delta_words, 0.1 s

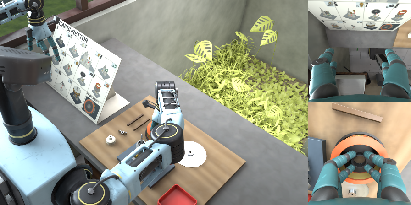R 73 1022 907, 0 100 0, 51 0 86, 16, tips 20 -16 130, 19 17 131, -19 18 131, -19 -19 131. L -393 779 1077, 0 100 0, 73 0 -69, 112, tips 19 66 131, 19 -66 131, -19 -66 131, -19 66 131. Base. Camera 1054, 3 69 72, 100 -4 0

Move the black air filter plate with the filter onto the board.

R down 1 open 1t499499500i500501500m500500499r500499500 L right 0 tipaway 0 B500500500
